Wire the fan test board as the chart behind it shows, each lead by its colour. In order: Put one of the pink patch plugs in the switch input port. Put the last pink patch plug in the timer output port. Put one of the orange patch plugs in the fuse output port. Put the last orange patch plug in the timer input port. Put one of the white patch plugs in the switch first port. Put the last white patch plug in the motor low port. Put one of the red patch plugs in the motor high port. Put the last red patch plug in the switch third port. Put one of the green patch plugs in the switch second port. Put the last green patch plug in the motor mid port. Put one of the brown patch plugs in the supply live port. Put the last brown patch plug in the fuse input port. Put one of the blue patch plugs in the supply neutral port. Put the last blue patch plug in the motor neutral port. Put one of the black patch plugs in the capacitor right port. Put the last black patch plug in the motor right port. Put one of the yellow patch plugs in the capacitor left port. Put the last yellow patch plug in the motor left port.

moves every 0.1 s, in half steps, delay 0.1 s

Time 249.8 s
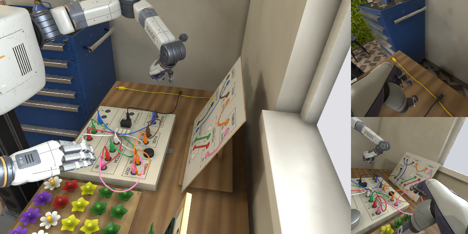C537 R437619363523583552583456534096t515488623i521606624m504606625r487607622l472604602e331617314 L494639506529589536583496444014t515474624i515433626m506457574r490460566l478461560e457568533

L509546517511504497500
L505530507
L503514504503500499500
hold
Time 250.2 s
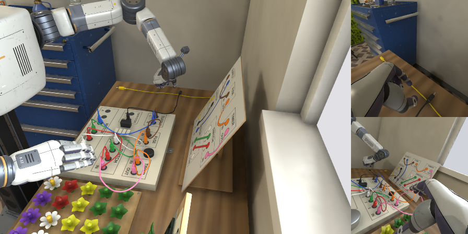C537 R437619363523583552583456534096t515488623i521606624m504606625r487607622l472604602e331617314 L497648510532584543580500440014t515474624i515433626m506457574r490460566l478461560e459573529

hold
hold
L508502502498490499500
L521504507498478499500
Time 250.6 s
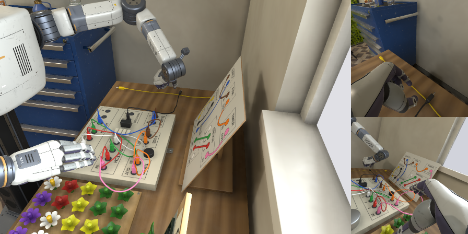C537 R437619363523583552583456534096t515488623i521606624m504606625r487607622l472604602e331617314 L497649511532584544580500440014t515474624i515433626m506457574r490460566l478461560e459573529

L538506514499460502500
L548512520499448502500
L546522521497452501500
L535532520498464499500
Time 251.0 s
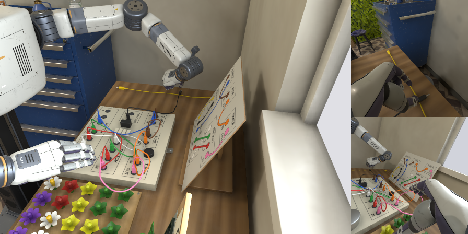C537 R437619363523583552583456534096t515488623i521606624m504606625r487607622l472604602e331617314 L505651514518584551594500467014t515474624i515433626m506457574r490460566l478461560e461577524

L518536512500482500500
L507540508
L503534504501500498500e502514488
L501528503
